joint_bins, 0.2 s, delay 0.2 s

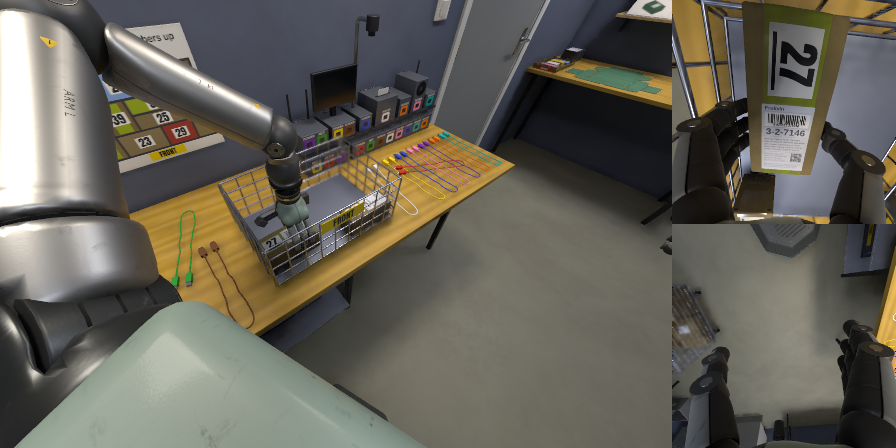R joints 165 39 -141 108 -83 50 75, 439 -306 394, 0 0 -100, 48 88 0, 126, tips 0 -75 145, 23 74 147, 0 74 147, -23 74 147. L joints -45 133 22 119 -51 11 35, 444 350 75, -2 2 -100, 40 92 1, 74, tips 0 47 145, 23 -44 146, 0 -44 146, -23 -44 146. Torso joints 691. Base. Head 29 49. Camera 122 38 615, 58 32 -75, 48 -88 0

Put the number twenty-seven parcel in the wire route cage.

128 128 128 128 128 128 128 255 128 128 128 128 128 128 128 128 128 128 128 128 128 128 128 128 128 128 128 161 128 131 128 128 125 128 128 125 128 128 125 128 128 128 128 128 128 128
